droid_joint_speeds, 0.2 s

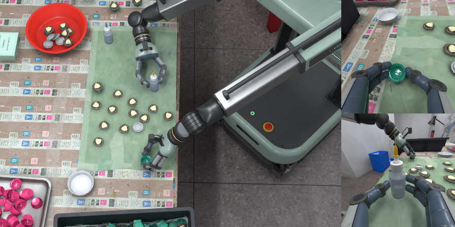R joints 33 64 183 76 -88 -27, 618 -259 42, 47 85 -23, 88 -48 0, 29, tips 0 -24 146, 12 23 146, -12 22 147. L joints -14 77 258 14 -36 56, 839 -56 26, 60 -29 -74, -57 -80 -15, 29, tips 0 22 145, 12 -22 146, -12 -25 147. Torso joints 596. Camera 1260 503 1755, -31 -32 -89, -72 69 0

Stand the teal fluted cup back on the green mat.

[0.00, 0.00, 0.000, 0.00, 0.00, 0.00, 0.88, 0.000, -0.030, 0.010, 0.000, 0.022, 0.006, 0.000, 0.021, 0.007, 0.00, 0.00, 0.000, 0.00, 0.00, 0.00, 0.78, 0.000, 0.016, 0.002, 0.000, 0.000, 0.000, 0.000, -0.018, 0.005, 0.000]
